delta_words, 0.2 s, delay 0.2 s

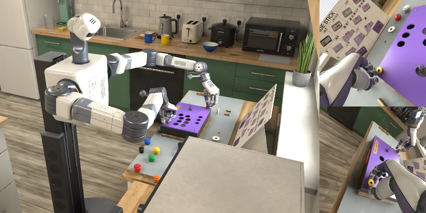R 49 807 1425, 0 100 -1, 53 1 85, 12, tips 12 31 124, 24 59 124, 6 57 123, -10 41 57, -22 41 52. L 309 801 1629, 2 100 1, -63 0 78, 5, tips 15 -36 125, 22 -54 125, 6 -57 126, -10 -40 66, -21 -39 60. Camera 897, 1 45 89, 100 -2 0

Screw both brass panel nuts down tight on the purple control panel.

R left 1 up 2 near 1 cw 42 close 12t508526490i498489496m500496499r499501499l500500500 L left 10 down 3 near 20 cw 44 tipleft 1 open 7t500500500i509486502m500500500r499500500l500499500
